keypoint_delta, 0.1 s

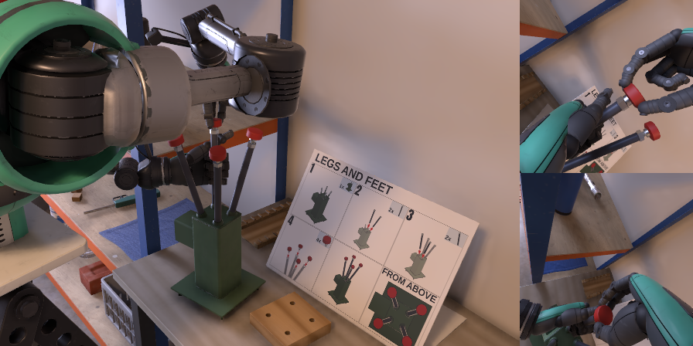R -89 505 1144, 0 98 -21, 21 20 96, 23, tips 15 27 124, 24 65 125, 6 66 125, -10 40 61, -21 39 55. L -43 580 1096, 87 -15 -47, -49 -19 -85, 0, tips 63 -98 78, 23 -43 57, 5 -45 53, -12 -44 53, -28 -41 60. Base. Camera 897, 1 48 88, 100 -1 0

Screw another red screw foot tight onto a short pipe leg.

R499500500491506521511497480t501509498i500497499m500495498r500500499l501500499 L499499498501505501501505501t501503502i500498500m500498500r500499498l500499499 B500500500
